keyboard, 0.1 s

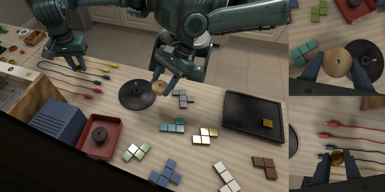R -266 425 434, 0 100 -1, -100 0 -1, 25. L 29 425 330, -43 84 -34, -62 0 79, 52. Base. Camera 555, -4 82 57, 100 5 0

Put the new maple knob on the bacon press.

R> x25 L> a19 w14 e1 x10
